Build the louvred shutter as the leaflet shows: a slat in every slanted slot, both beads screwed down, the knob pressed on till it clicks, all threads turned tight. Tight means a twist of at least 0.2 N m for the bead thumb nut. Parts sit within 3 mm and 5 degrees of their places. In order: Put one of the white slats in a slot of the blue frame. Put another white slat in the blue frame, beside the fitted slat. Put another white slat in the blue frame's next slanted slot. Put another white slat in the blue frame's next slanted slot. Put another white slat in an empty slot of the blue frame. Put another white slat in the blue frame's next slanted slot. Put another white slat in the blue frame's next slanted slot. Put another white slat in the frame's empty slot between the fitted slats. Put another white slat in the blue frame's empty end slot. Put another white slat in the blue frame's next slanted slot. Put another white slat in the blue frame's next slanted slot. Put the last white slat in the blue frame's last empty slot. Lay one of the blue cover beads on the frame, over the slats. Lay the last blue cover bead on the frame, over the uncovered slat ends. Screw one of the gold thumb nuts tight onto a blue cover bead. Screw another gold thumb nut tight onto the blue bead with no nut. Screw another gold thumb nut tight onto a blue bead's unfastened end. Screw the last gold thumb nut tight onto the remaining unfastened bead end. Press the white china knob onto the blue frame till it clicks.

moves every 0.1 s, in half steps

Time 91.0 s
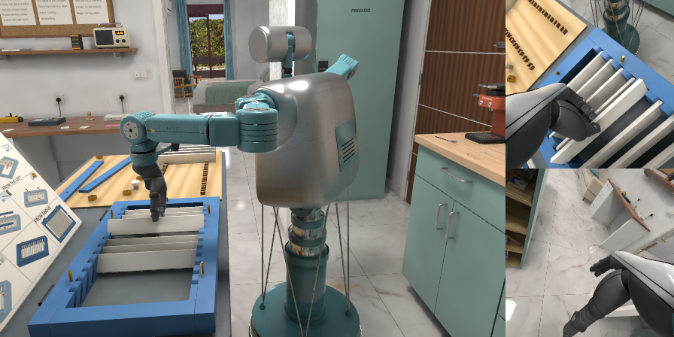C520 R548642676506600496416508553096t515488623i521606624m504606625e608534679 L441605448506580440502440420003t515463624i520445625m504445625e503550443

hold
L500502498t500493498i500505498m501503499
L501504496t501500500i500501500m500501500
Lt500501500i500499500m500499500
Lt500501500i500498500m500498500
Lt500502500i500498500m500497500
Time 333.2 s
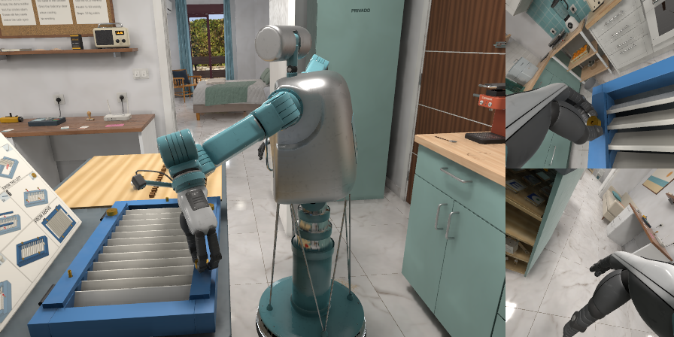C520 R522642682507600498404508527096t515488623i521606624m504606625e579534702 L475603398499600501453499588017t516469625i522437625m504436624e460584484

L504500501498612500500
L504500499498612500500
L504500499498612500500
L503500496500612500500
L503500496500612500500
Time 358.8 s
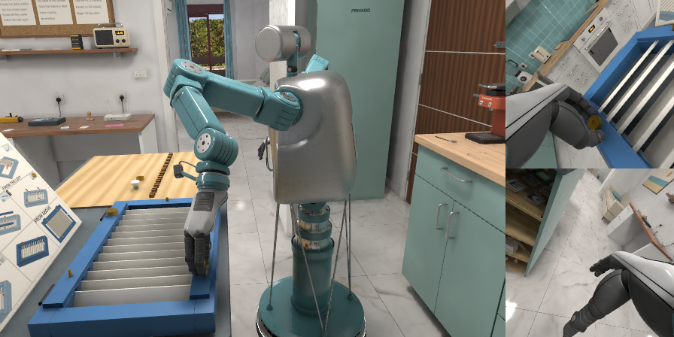C520 R522642682507600498404508527096t515488623i521606624m504606625e579534702 L475603398500600501506499600033t516477624i521429625m504429626e459528483

L496498499500428500500
L496500497500430500500e461574533
L498500498500430500500i500501500m500502500e463608525
L500500498500422500500t500496500i500505500m500506500e475636512
L502500498500410500500e498634487
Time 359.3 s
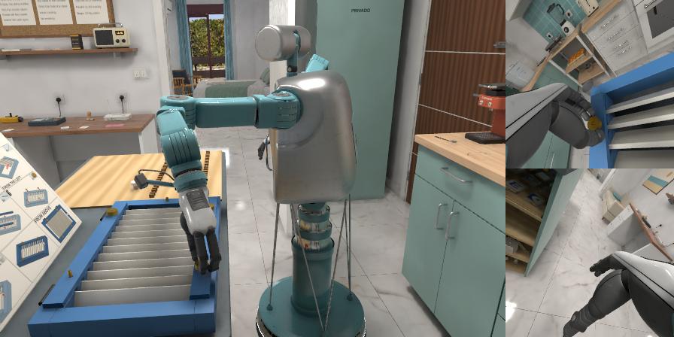C520 R522642682507600498404508527096t515488623i521606624m504606625e579534702 L475603398500600501442499582028t516475624i521432625m504432626e451549490

L502502500500410498500t500496500i500505500m500506500
L500500500498424498500t499496500i500505500m500506500
L502500500498458500500t499496500i500505500m500506500
L502500500500506502500t500496500i500501500m500501499
L500500502502550502500t501494498i500504498m500502498
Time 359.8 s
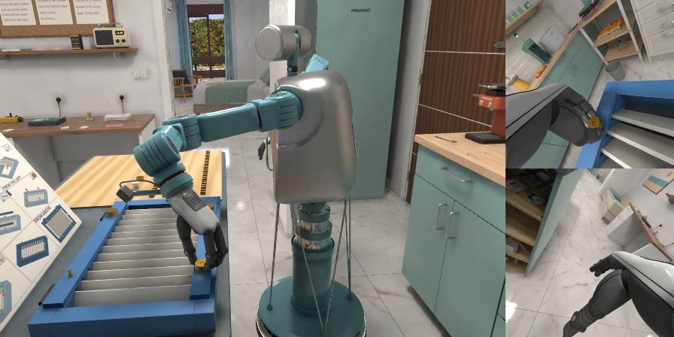C520 R522642682507600498404508527096t515488623i521606624m504606625e579534702 L475603398500600500418500558021t516472625i521436626m504437626e453561485

L498500502502582502500t501486496i500508497m500504498e480460541
L498500500500594500500t501481494i499513496m500508497e486410530
L500500500498588500500i499513496e500388512
L502500500498578500500t500482494m501508497
L502500500498574500500i500513496
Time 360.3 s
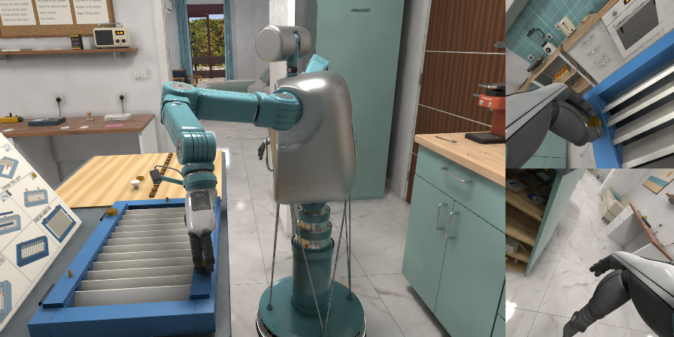C520 R522642682507600498404508527096t515488623i521606624m504606625e579534702 L475603398500600500481500598017t517470624i521437625m504438625e452541489

L502500500500576500500
L502500500500578498500
L500500500500586498500
L500500500500598500500
L500500498500608500500e554498421
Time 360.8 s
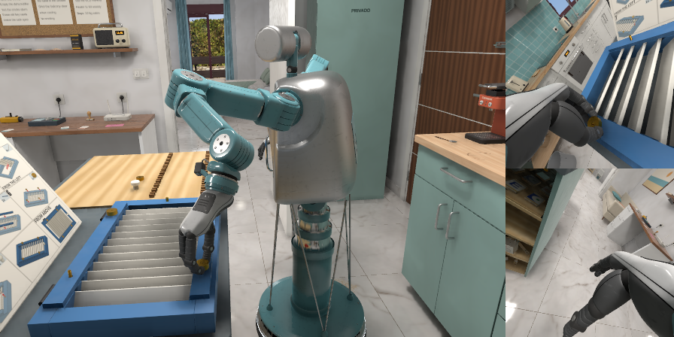C520 R522642682507600498404508527096t515488623i521606624m504606625e579534702 L475604398500600500557500582017t517471624i522438625m504438625e460533478

L500498498500612500500
L500498498500614500500
L500500498500614500500
L500500498502612500500t498481494i499510496m500505498
L500498498502612500500
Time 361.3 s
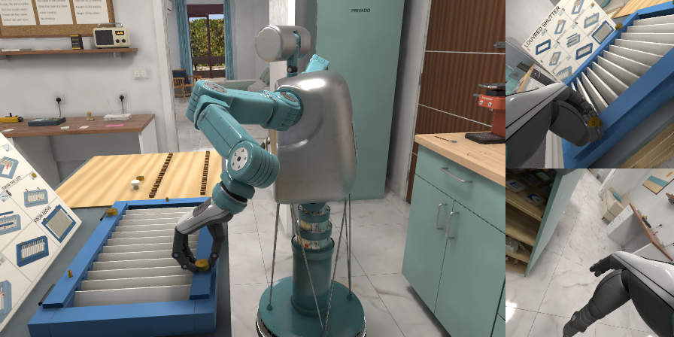C520 R522642682507600497404508527096t515488623i521606624m504606625e579534702 L475604398500600500600500495017t518472624i522439625m504439625e476539459

L502498498500602500500t498489497i499506498m500503499
L500500498500582500500t500499500i500501500m500501500
L500500500500548500500t500501500i500500501m500499500
L500500500500504498500t499502500i500499500
L500500498500460498500t498502500m500498500e475478515
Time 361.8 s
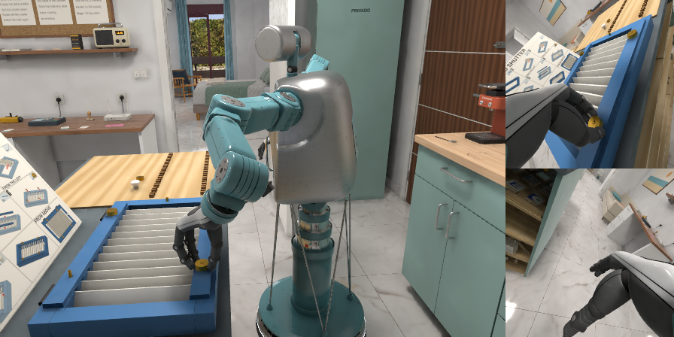C520 R522642682507600498404508527096t515488623i521606624m504606625e579534702 L475604398500600500589500455022t519474624i522436626m504438625e486546451

L500500500500422498500t499503500i500498499m500497500
L500498500500398500500t498506500i500493500m500492500
L500498500500388500500t498504500i499493500e433454562
L502500502500386498500t498501500i499495500
L502500502502386498500
